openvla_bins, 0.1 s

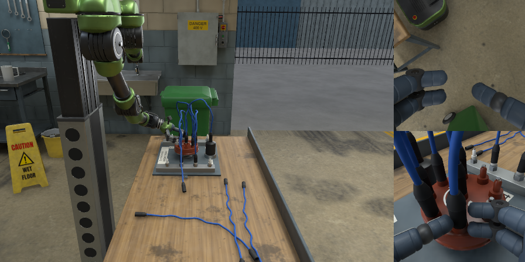R -92 47 1666, 71 58 -40, -64 29 -71, 14, tips 0 -15 126, 12 17 129, -12 15 128. L -506 -515 2106, -9 99 7, -79 -12 60, 26, tips 0 22 130, 12 -21 131, -12 -21 130. Base. Camera 750, 1 -93 -36

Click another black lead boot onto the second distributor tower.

128 125 127 127 128 127 30 128 128 128 128 128 128 128 128 128 128 128 128 128 128 128 52 128 128 128 128 128 128 128 128 128 128 128 128
